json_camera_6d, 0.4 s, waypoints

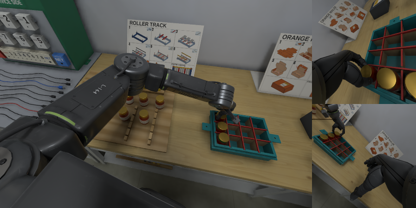R 506 177 294, 0 61 79, 14 -78 61, 81, tips 13 -10 103, 18 89 104, 3 90 105, -11 90 102, -24 88 86. L 293 48 611, -2 60 80, -83 44 -35, 34, tips 13 -14 105, 20 -60 105, 6 -61 105, -9 -36 46, -19 -35 42. Base. Head 23 52. Camera 585, 0 -61 -79
{"right": {"position": [0.506, 0.177, 0.294], "rotation": [-0.990, -0.110, 0.089, 0.141, -0.783, 0.606], "gripper": 0.081, "thumb": [0.013, -0.010, 0.103], "index": [0.018, 0.089, 0.104], "middle": [0.003, 0.090, 0.105], "ring": [-0.011, 0.090, 0.102], "little": [-0.024, 0.088, 0.086]}, "left": {"position": [0.293, 0.048, 0.611], "rotation": [0.560, 0.666, -0.492, -0.828, 0.438, -0.350], "gripper": 0.034, "thumb": [0.013, -0.014, 0.105], "index": [0.020, -0.060, 0.105], "middle": [0.006, -0.061, 0.105], "ring": [-0.009, -0.036, 0.046], "little": [-0.019, -0.035, 0.042]}, "base": [0.000, 0.000, 0.000], "head": [0.399, 0.909]}

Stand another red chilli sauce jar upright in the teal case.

{"right": {"position": [0.506, 0.177, 0.294], "rotation": [-0.990, -0.109, 0.089, 0.141, -0.783, 0.606], "gripper": 0.081, "thumb": [0.013, -0.010, 0.103], "index": [0.018, 0.089, 0.104], "middle": [0.003, 0.090, 0.105], "ring": [-0.011, 0.090, 0.102], "little": [-0.024, 0.088, 0.086]}, "left": {"position": [0.293, 0.050, 0.612], "rotation": [0.568, 0.662, -0.489, -0.823, 0.444, -0.355], "gripper": 0.019, "thumb": [0.013, -0.031, 0.101], "index": [0.019, -0.053, 0.103], "middle": [0.005, -0.053, 0.102], "ring": [-0.009, -0.036, 0.046], "little": [-0.018, -0.035, 0.042]}, "base": [0.000, 0.000, 0.000], "head": [0.399, 0.909]}
